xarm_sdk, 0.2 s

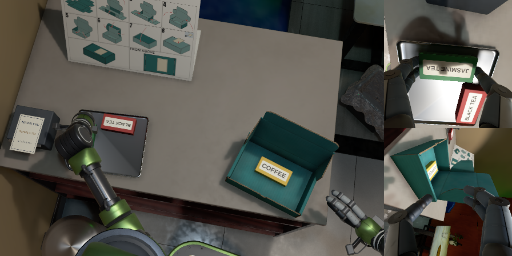R 421 -179 141, 44 86 -25, 5 25 97, 60, tips 0 -39 145, 12 38 146, -12 38 147. L 382 568 29, -4 14 -99, 98 22 -1, 100, tips 0 58 146, 12 -59 147, -12 -59 147. Base. Camera 134 137 1365, 28 9 -96, 33 -94 0
right.set_servo_cartesian([421.4, -178.8, 140.6, 104.4, 3.8, 153.9])
right.set_gripper_position(403)
right.move_thumb(0.0, -39.2, 145.3)
right.move_index(11.5, 37.5, 146.3)
right.move_middle(-11.5, 37.9, 146.7)
left.set_servo_cartesian([382.2, 568.1, 29.0, -179.7, -8.1, 102.6])
left.set_gripper_position(672)
left.move_thumb(0.0, 57.8, 145.9)
left.move_index(11.5, -59.0, 147.1)
left.move_middle(-11.5, -59.0, 147.0)
base.move(0.0, 0.0, 0.0)

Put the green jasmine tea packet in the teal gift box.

right.set_servo_cartesian([421.4, -178.7, 140.6, 104.3, 3.8, 153.9])
right.set_gripper_position(406)
right.move_thumb(0.0, -39.7, 145.0)
right.move_index(11.5, 37.9, 146.3)
right.move_middle(-11.5, 38.3, 146.7)
left.set_servo_cartesian([381.9, 566.1, 40.1, -179.7, -8.1, 102.6])
left.set_gripper_position(571)
left.move_thumb(0.0, 49.8, 146.9)
left.move_index(11.5, -51.8, 148.1)
left.move_middle(-11.5, -51.5, 148.0)
